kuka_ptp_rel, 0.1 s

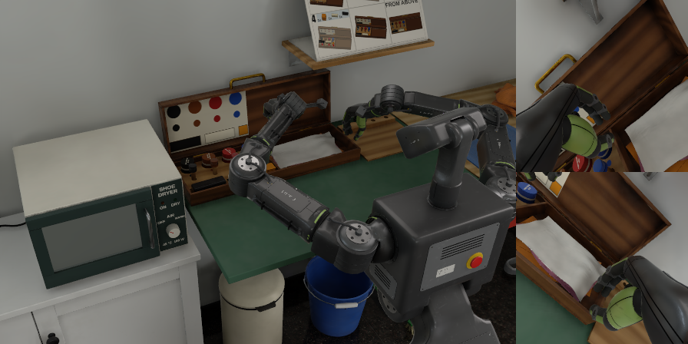R joints 100 38 -83 98 -115 73 -128, 578 -117 115, 13 3 -99, 97 19 13, 19, tips 15 29 124, 23 64 125, 6 64 125, -10 40 66, -21 39 59. L joints 104 31 -88 83 60 -61 51, 661 109 159, 32 -4 -95, -94 15 -32, 19, tips 15 -30 124, 24 -64 125, 6 -64 125, -10 -40 66, -22 -39 59. Torso joints 278. Base. Camera -753 804 1056, 76 -33 -57, -40 -92 0

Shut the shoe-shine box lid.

R: PTP_REL {A1 0.69, A2 1.08, A3 0.28, A4 2.09, A5 0.88, A6 1.56, A7 0.66}
R: GRIP(19.8)
L: PTP_REL {A1 0.45, A2 0.26, A3 0.55, A4 -0.21, A5 -2.33, A6 0.60, A7 0.98}
